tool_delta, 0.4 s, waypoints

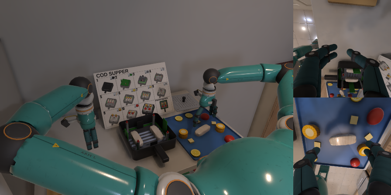R 290 619 821, 2 100 2, 79 -3 61, 115, tips 0 -67 146, 12 66 147, -12 65 147. L -208 548 578, 1 100 0, -40 0 92, 24, tips 0 20 145, 12 -20 147, -12 -20 146. Base. Camera 712, 0 52 86, 100 0 0

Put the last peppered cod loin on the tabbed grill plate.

R502504567503499496501t500500500i500499500m500500500 L500500500500500500501t500500500i500500500m500501500 B500500500
